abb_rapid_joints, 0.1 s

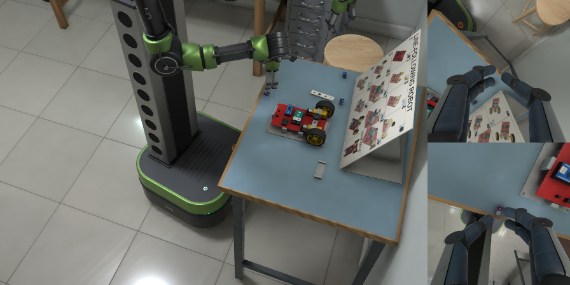R joints -39 0 96 38 -94 96, 337 65 864, 0 -4 -100, 60 -80 3, 17, tips 0 -17 146, 12 16 147, -12 16 147. L joints 14 -5 114 -25 -78 -141, 453 359 942, -1 0 -100, 59 81 0, 9, tips 0 13 144, 12 -13 146, -12 -13 146. Torso joints 726. Base. Camera 863 -981 2059, -36 48 -80, 83 55 -5
T_ROB_R: MoveAbsJ [-38.7,-0.2,95.9,38.2,-94.5,95.6], vmax, fine, tool0;
T_ROB_R: g_MoveTo 16.6;
T_ROB_R: Set_thumb [0.0,-17.4,145.8];
T_ROB_R: Set_index [11.5,16.2,146.8];
T_ROB_R: Set_middle [-11.5,16.4,146.8];
T_ROB_L: MoveAbsJ [13.7,-5.0,113.9,-25.3,-77.7,-141.5], vmax, fine, tool0;
T_ROB_L: g_MoveTo 8.8;
T_ROB_L: Set_thumb [0.0,12.7,144.4];
T_ROB_L: Set_index [11.5,-13.3,146.4];
T_ROB_L: Set_middle [-11.5,-13.2,146.4];
Set_torso [726.3];
Set_base [0.0,0.0,0.0];

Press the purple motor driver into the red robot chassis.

T_ROB_R: MoveAbsJ [-38.7,-0.3,92.8,38.0,-91.9,93.6], vmax, fine, tool0;
T_ROB_R: g_MoveTo 16.7;
T_ROB_R: Set_index [11.5,16.4,146.8];
T_ROB_R: Set_middle [-11.5,16.5,146.7];
T_ROB_L: g_MoveTo 11.4;
T_ROB_L: Set_thumb [0.0,15.2,145.3];
T_ROB_L: Set_index [11.5,-13.9,147.1];
T_ROB_L: Set_middle [-11.5,-13.9,147.2];
